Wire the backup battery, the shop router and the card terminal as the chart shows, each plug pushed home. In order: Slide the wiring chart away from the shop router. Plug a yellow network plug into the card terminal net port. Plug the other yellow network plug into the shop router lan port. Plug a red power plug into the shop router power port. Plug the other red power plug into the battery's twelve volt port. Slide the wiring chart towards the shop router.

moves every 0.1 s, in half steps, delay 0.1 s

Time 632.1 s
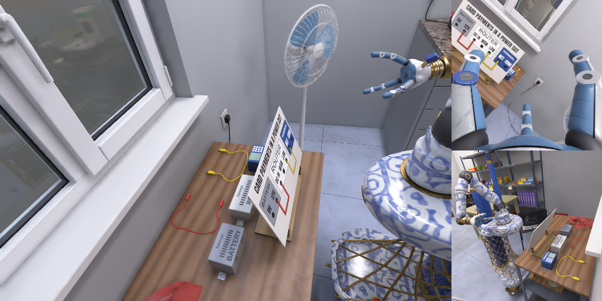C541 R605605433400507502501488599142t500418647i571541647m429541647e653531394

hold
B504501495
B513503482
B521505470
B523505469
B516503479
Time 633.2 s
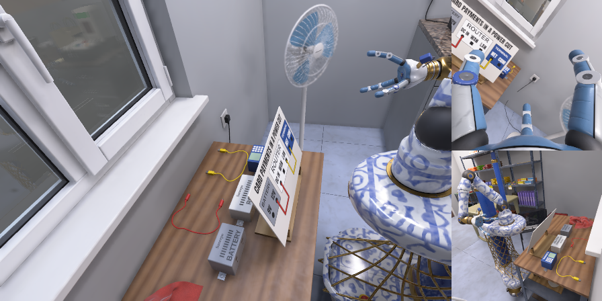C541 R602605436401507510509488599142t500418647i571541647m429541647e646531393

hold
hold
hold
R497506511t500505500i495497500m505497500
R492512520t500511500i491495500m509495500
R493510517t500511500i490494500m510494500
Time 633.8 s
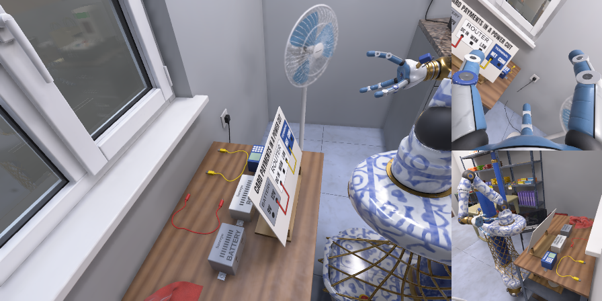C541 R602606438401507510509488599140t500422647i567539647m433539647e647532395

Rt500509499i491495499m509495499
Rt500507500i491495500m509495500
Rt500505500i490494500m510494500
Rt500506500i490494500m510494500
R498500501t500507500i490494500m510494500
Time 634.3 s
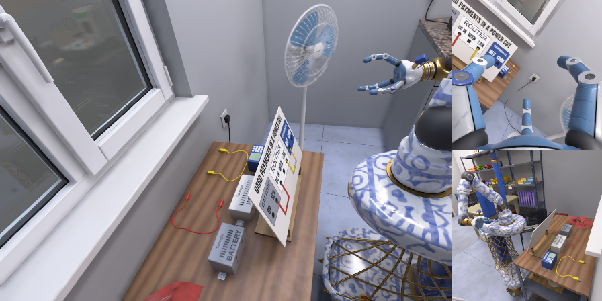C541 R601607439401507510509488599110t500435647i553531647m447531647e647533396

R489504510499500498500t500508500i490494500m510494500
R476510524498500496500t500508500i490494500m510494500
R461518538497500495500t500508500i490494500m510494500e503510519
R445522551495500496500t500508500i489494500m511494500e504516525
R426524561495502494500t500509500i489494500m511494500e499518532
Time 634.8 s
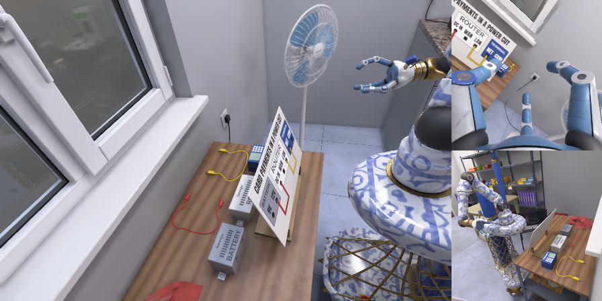C541 R596609444401509510509489599078t500447647i538522647m462522647e647534398

R405524572492504493500t500511500i489494500m511494500e494520539
R384520576490506494500t500512500i489494500m511494500e490524546
R363514578487510496500t500512500i495497500m505497500e485528549
R340504574480512497500t500512500i495497500m505497500e480532553
R323492563473514500500t500513500e473534557
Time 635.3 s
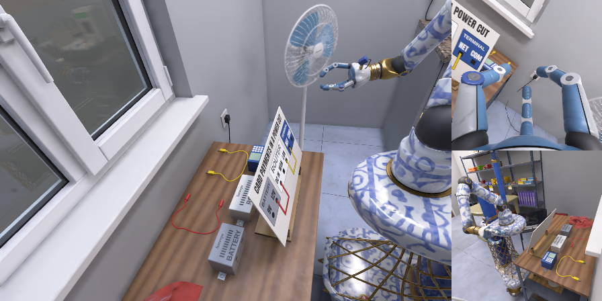C541 R569615463402514511511497599044t500464647i523513647m477513647e646541410

R310478547468516503500t500506498i490494496m510494496e467536558
R323468533470518498500t500501500i499499500m501499500e468532546
R379466536483524484500t500502500i499499500m501499500e482516521
R441466547499530471500t500515495i485492492m515492492e499496498
R484462551508532464500t500502500i502501500m498501500e506486486
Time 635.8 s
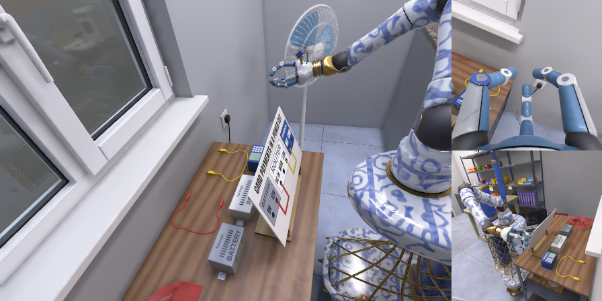C541 R524609477405524523527518594027t500475646i518510646m482510646e639549423

R502458546508530460500t500498501i505503502m495503502e509484482
R513454534503528458500e508484480
R525448518501528459500e507480478
R532448501498522458500e501478477
R524454494499512455500e491492496
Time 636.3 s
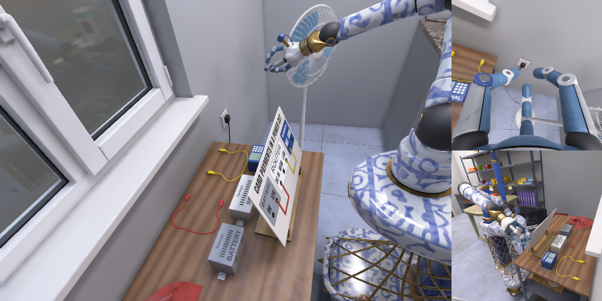C541 R526600486425550544551502586029t500477646i519511646m481511646e641547420

R498474488496490450500e473518530
R474498475491466448500e450538555
R461514455484448452500e436548563
R463518434478436457500e429552559
R471516418473426465500
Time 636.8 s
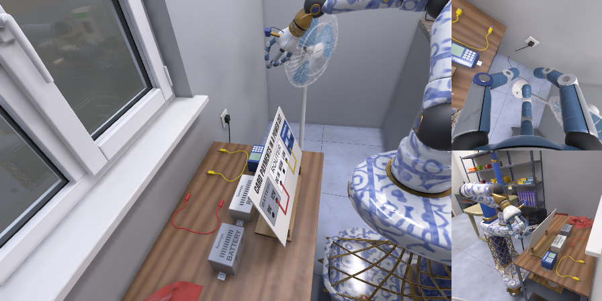C541 R524597478449582526527487595029t500477646i519511646m481511646e629555431

R475512409469418471500
R482508405469416480500
R490502408468418487500
R499496417468420494500
R505492427468426499500
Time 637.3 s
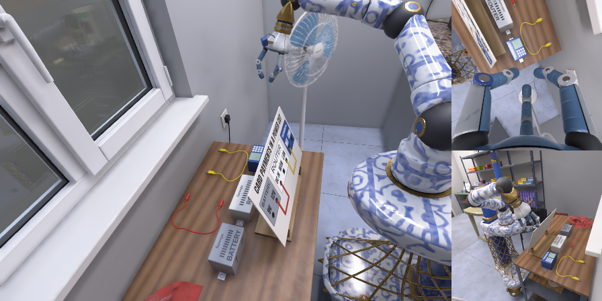C541 R521599455465591476462510592029t500477646i519511647m481511646e614565438

R509492439470434502500
R509490452473442505500
R508492464477452508500
R508494473483464507500
R506496481488476504500
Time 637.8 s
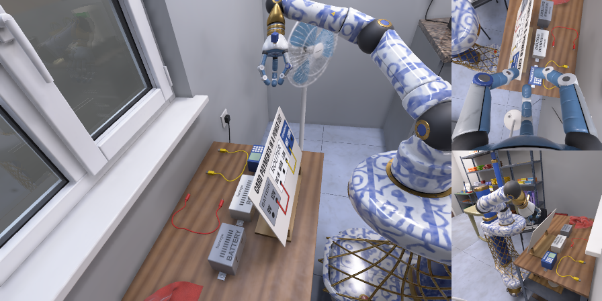C541 R523596439487579441418525552029t500477646i519511647m481511646e600574441

R503496489494488501500
hold
R500500500
hold
hold
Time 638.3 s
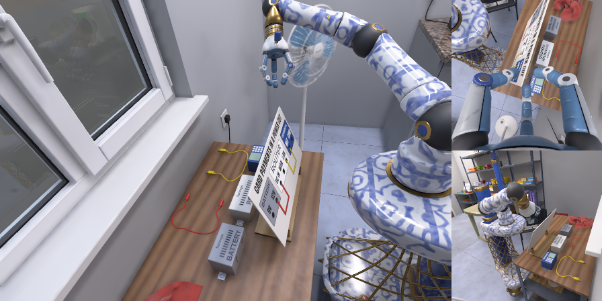C541 R524595437492576435413526541029t500477646i519511647m481511646e598576442

R499510494
R498524488498498501500
R496540479
R492552472
R491558466e521522509
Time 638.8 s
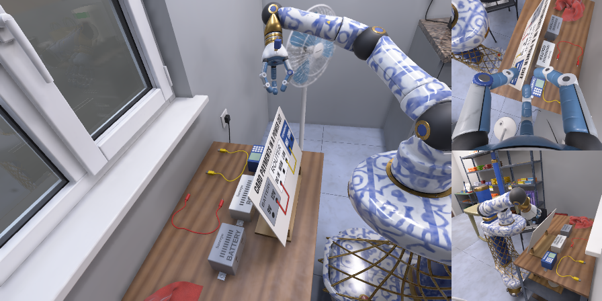C541 R524602433493576435412526540029t500477646i519511647m481511646e599578443

R491558466
R491556466
R494552467
R496546466500500500500
R496540466t500502500i498499500m501499501
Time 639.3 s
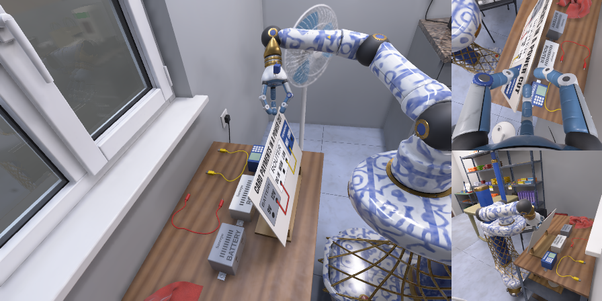C541 R521618423493576435412526540029t500477646i519511647m482512646e604586445

R496536466t500504500i496498500m502497500
R498532470t500504500i496498500m499499500
R498524479t500504500i496498500
R500516487t500504500i501500500
R501508493t500504500
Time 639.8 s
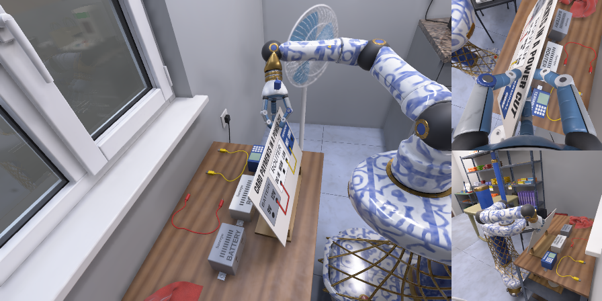C541 R521626416493576435412526540022t500483646i515509647m481511647e605590446

R500504496t500504500i502501500
Rt500504500
Rt500504500
Rt500504500
Rt500504500
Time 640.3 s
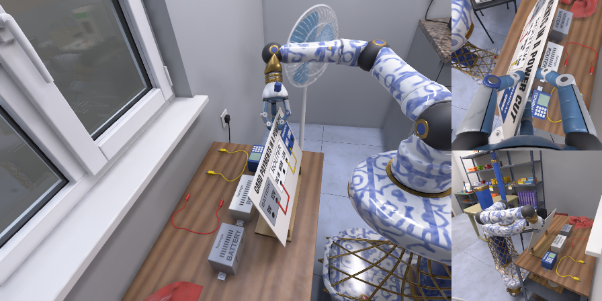C541 R521626416493576435412526540020t500488646i517510647m481511647e606590446

Rt500504500
Rt500502498i496497498m505498498
Rt500510494i485492493m515492493
Rt500518488i475486484m525486485
Rt500523484i473483478m526484480
Ri482484484m517485485
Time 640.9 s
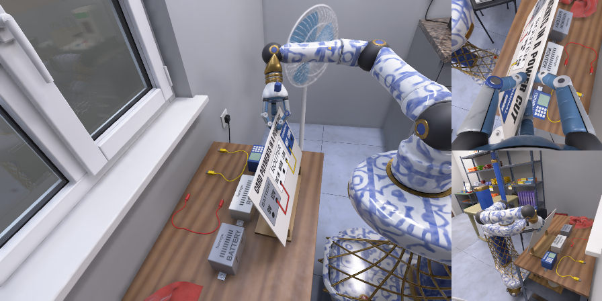C541 R521626416493576435412526540003t500492645i506508643m492508642e606590446

Rt500523484i483483485m516485486
Rm516484487
R501496502500500500500
Ri484482485m515483486
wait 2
R496498493t500524484i485481485m515483486
R494498485
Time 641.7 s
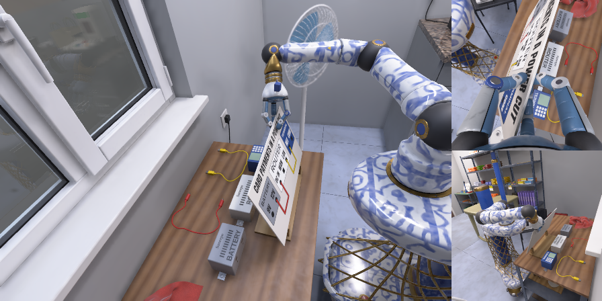C541 R521626416493575435412527540001t500493644i505507642m494507642e605590446

R491498471
R488498459t500523484i486481485m514483487
R481498447
R477498438
R475498427t500523485i480485482m519486484
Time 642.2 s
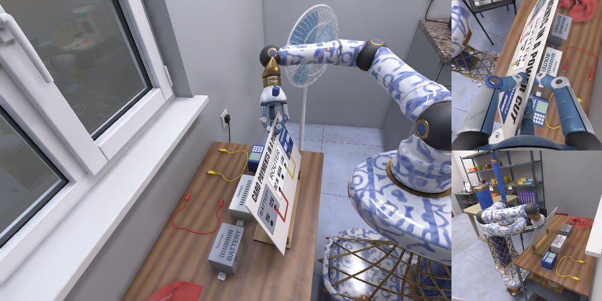C541 R518626407494576435412527540001t500492645i505506642m494507642e603589446

R474498419
R472498416
R472498416
R472498416
R470498416
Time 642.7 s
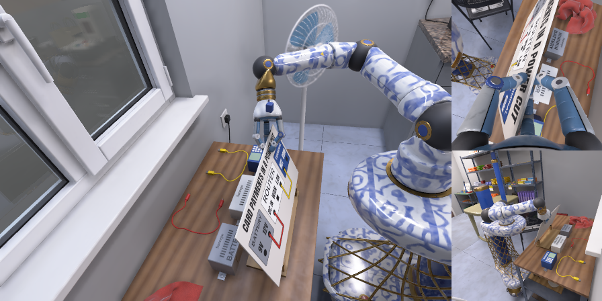C541 R511626386494576435412527540001t500493645i505507642m494507642e594587444

R470498416e455482483
R472498416
R473498417
R471498418
R470498416
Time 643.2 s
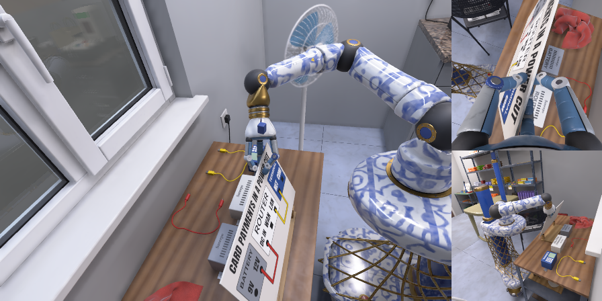C541 R503626363494576435412527539001t500493645i505507642m494507642e581584439

R472498416
R472498416
R473498417
R472498416
R472498416
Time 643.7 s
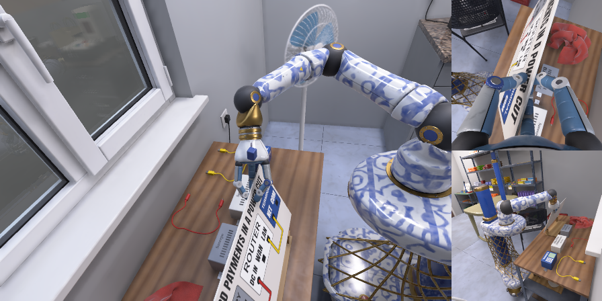C541 R494626338494575435412527539001t500493645i505507642m494507642e562580427

R470498416e445484447
R471498418e449484445
R471498418
R473498417
R474498424
